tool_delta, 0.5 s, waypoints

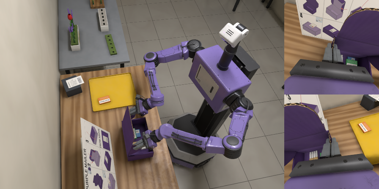R -19 1302 741, -78 61 -11, -14 0 99, 7. L 25 1303 523, -77 61 -20, -25 0 97, 7. Base. Camera 2274, 4 83 56, 100 -5 0

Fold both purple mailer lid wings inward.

R455502485500541500493 L455498485500540500493 B500500500
